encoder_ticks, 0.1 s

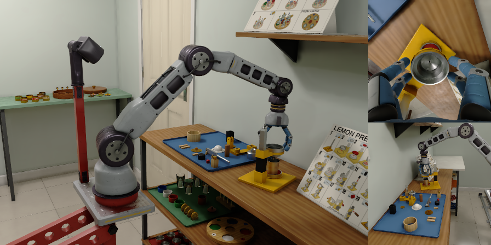R joints 12 40 73 -1 69 22, 945 -142 964, -3 -1 -100, 83 -55 -2, 77, tips 19 -47 146, 18 46 147, -18 47 147, -18 -48 147. Torso joints 346. Base. Camera -103 -1180 1449, 49 83 -26, 86 -50 1
2186,2503,2880,2035,2828,2299,77,19,-47,146,18,46,147,-18,47,147,-18,-48,147,346,0,0,2048

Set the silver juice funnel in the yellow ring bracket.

2185,2495,2867,2035,2846,2299,83,19,-50,146,18,49,147,-18,50,147,-18,-51,147,346,0,0,2048
